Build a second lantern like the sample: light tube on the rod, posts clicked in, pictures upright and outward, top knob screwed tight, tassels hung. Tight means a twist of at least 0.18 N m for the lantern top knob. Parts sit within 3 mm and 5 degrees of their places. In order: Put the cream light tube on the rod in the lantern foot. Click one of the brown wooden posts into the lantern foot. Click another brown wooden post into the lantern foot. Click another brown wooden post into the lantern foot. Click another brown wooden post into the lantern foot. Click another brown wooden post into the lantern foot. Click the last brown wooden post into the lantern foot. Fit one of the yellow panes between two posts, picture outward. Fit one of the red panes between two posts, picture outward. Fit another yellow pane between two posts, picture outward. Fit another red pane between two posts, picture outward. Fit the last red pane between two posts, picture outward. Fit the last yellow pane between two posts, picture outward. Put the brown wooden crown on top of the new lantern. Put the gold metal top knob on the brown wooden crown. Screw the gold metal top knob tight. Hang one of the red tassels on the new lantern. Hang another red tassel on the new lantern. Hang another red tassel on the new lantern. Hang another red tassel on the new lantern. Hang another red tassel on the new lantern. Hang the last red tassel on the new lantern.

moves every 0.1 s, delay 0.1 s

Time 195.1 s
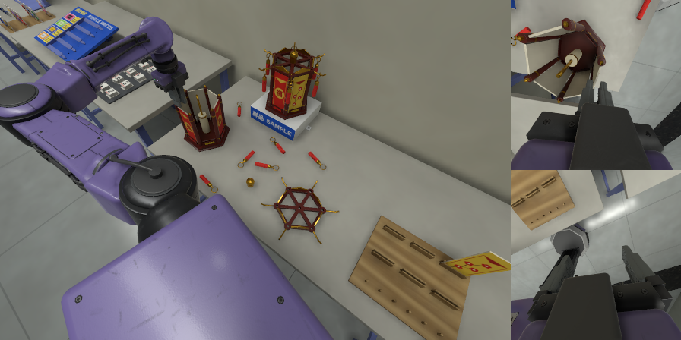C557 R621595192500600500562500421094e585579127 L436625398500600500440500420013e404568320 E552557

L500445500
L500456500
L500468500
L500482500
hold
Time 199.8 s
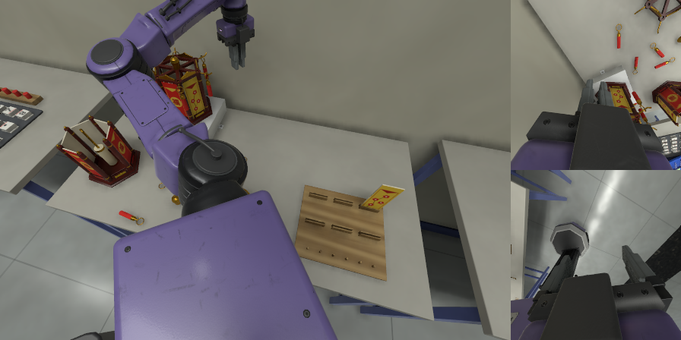C557 R604595159500600500536500407094e551579107 L487600410500600500420500441013e436563345 E569557

L535510473500494500500
L545512465500493500500
L552514459500492500500
L555515457500491500500
L556516456499490500500
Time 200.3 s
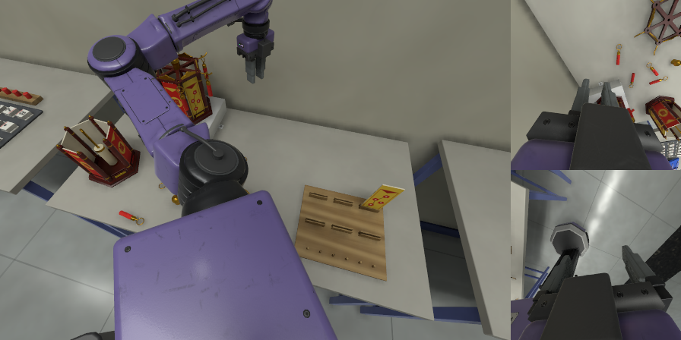C557 R604595159500600500536500407094e551579107 L503605397499600501426500433026e438562346 E569557

L556516455499490499500
L557516455499490499500
L556516456500491499500
L557516456500491500500
L556516456500490500500
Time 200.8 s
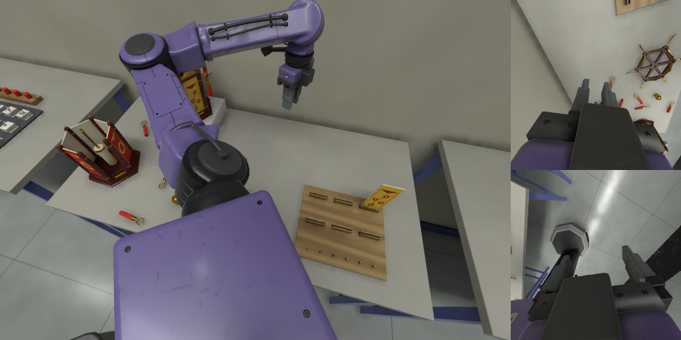C557 R604595159500600500536500407094e551579107 L530612376499600500437500422026e449565355 E569557

L557515455499490499500
L556516456500490499500
L556515456500491499500
L556516456500490499500
L557515455500490499500
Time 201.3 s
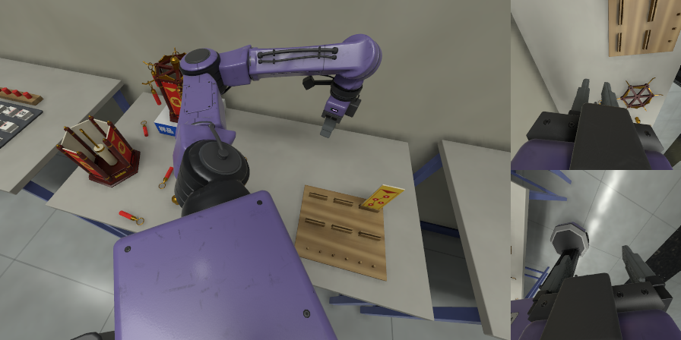C557 R604595159500600500536500407094e551579107 L559620353499600500451500413026e480580363 E569557

L556516455500490500500
L556516456500491500500e564517488
L556516457500491499500e561516483
L554515458500491499500e557513479
L549514461500491499500e552510476
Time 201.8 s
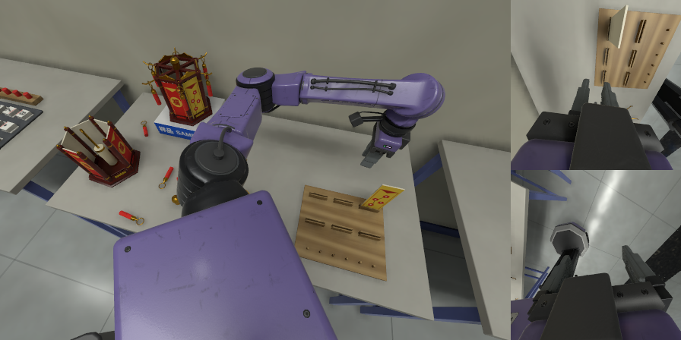C557 R604595159500600500536500407094e550579107 L583627335499600500464500407026e504586360 E569557

L539511469500493499500e541507478
L528508478500495499500e528505483
L515504489
L506501497
L501500501
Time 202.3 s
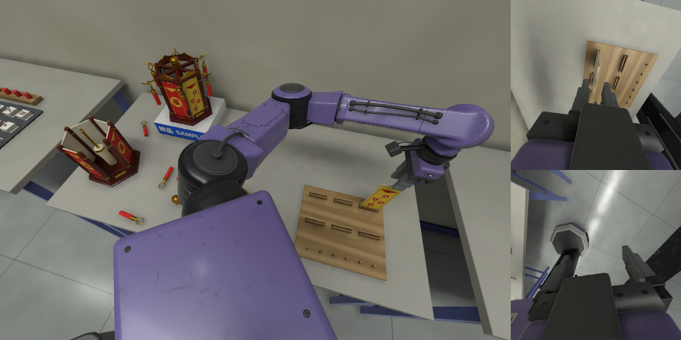C557 R604595159500600500536500407094e550579107 L600632321499600500473500404026e522589351 E569557

hold
hold
hold
hold
L500508501
L499517501500499499500
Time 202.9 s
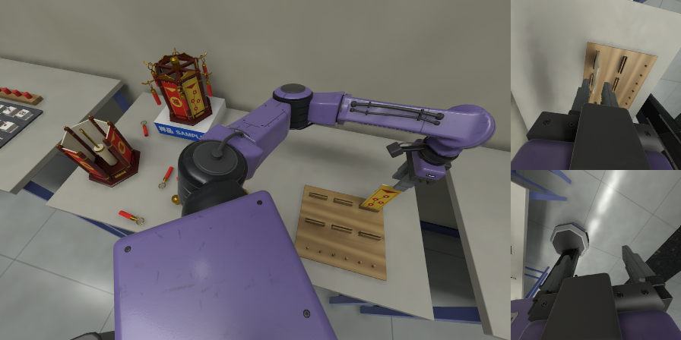C557 R604595159500600500536500407094e551579107 L600632321500600500474500404026e523589350 E569557

L499526501
L500527500e496515498
L500526500e497515497
L500520500
L500512500
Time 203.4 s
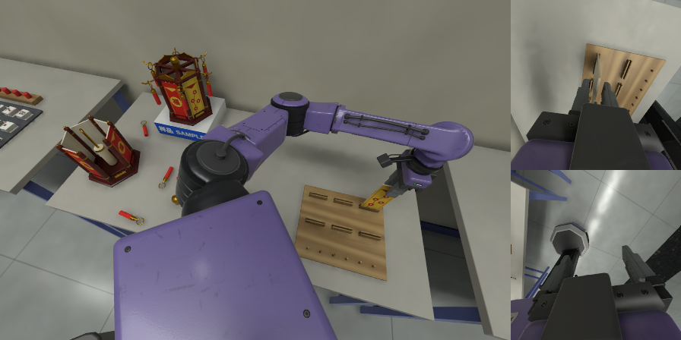C557 R604595159500600500536500407094e551579107 L600643321500600500474500403026e521595350 E569557

hold
hold
hold
L500500500500500500475
hold
hold
